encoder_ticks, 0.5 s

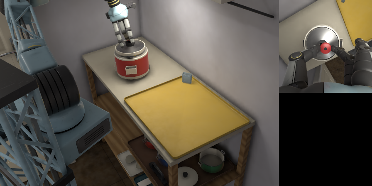R joints -73 70 -77 87 57 68 134, 741 341 248, 17 -23 -96, -77 -64 2, 29, tips 0 -27 175, 30 100 175, 0 25 177, -30 94 176. Torso joints 584. Camera -299 -736 949, 57 57 -59, 66 -75 -8
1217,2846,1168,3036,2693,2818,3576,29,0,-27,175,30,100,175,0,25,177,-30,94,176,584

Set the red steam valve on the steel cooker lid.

1224,2849,1174,3018,2698,2812,3576,14,0,5,160,30,99,175,0,-22,151,-30,94,176,584
